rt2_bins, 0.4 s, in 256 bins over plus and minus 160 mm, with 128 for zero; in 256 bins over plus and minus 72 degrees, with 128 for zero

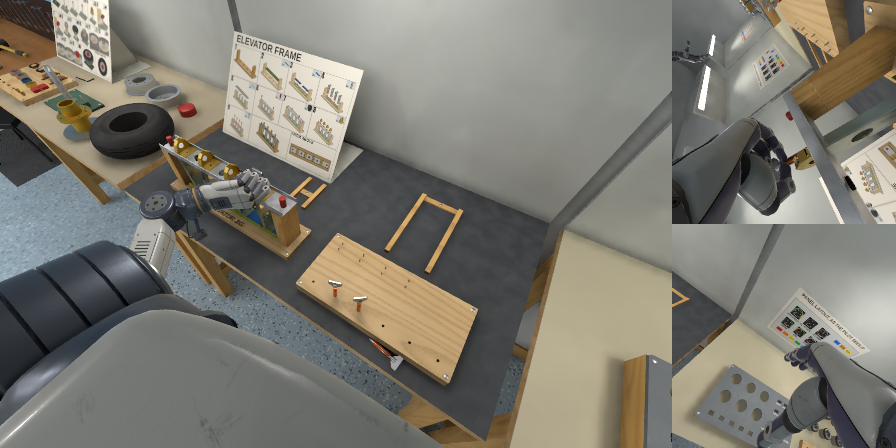R 392 -470 556, 0 0 -100, 100 0 0, 96, tips 15 -12 123, 21 106 124, 4 106 125, -13 107 122, -28 104 102. L 449 483 218, 99 10 2, -10 99 -5, 0, tips 18 -36 106, 19 -54 108, 7 -44 64, -10 -42 57, -22 -42 51. Base. Camera 112 42 700, 51 34 -79, 56 -83 0

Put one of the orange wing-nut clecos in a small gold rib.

0 128 128 128 128 128 128 0 128 128 128 128 128 128 128 128 128 128 128 128 128 128 128 128 128 124 128 128 128 253 128 128 128 128 128 128 128 128 128 128 128 128 128 128 128 128 128 128
